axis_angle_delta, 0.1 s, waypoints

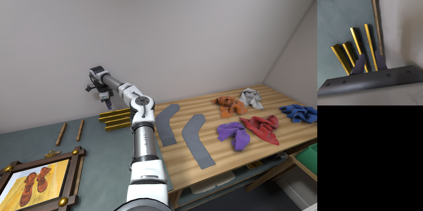R 909 104 940, -1 -1 -100, 100 0 -1, 30. Base. Camera 252 -25 1431, 74 -23 -64, -30 -96 0

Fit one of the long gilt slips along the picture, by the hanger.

position: 0.1 -0.1 -0.8; rotation: -0.34 -0.91 -0.24 0.3
base: 0.0 0.0 0.0
